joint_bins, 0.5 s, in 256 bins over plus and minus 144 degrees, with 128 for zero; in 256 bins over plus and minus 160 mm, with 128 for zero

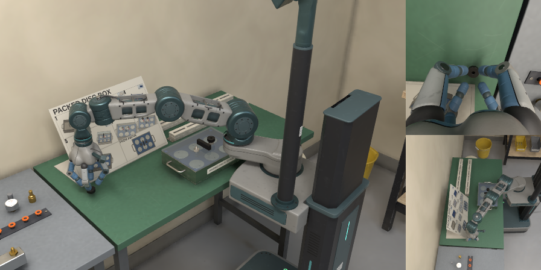R joints -22 -32 63 36 0 80 8, 526 503 50, 0 0 -100, 69 72 0, 38, tips 0 -28 157, 28 0 157, 0 28 157, -29 0 157. Torso joints 578. Base. Camera -651 1221 1022, 57 -64 -51, -74 -67 0

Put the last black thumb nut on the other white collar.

129 127 130 129 126 125 129 61 128 128 128 128 128 128 128 128 128 128 128 128 128 128 128 128
